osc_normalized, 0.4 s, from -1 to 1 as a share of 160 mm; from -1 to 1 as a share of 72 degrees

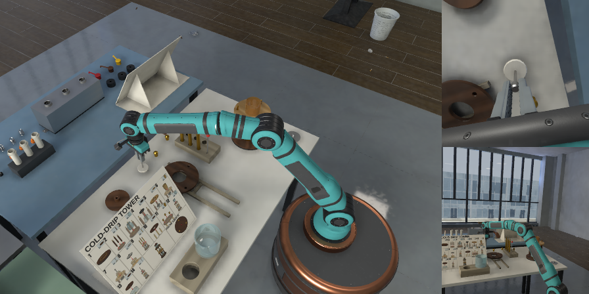R 905 408 94, 0 -1 -100, 99 -12 0, 13. Base. Camera 39 1045 1340, 37 -55 -75, -82 -58 2

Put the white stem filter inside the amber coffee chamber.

[-0.090, -0.159, 0.543, 0.000, 0.000, 0.000, 1.00, 0.000, 0.000, 0.000]
